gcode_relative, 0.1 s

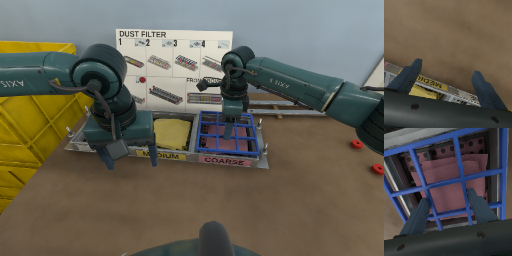R 542 -57 71, -1 0 -100, 100 -1 -1, 62. L 346 161 134, 0 1 -100, -20 98 1, 83. Base. Head 6 43. Camera 112 8 465, 73 7 -68, 10 -100 0

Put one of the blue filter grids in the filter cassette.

T1 G91 G1 X0.0 Y0.0 Z0.0 A0.0 B0.0 C0.0 S49.6
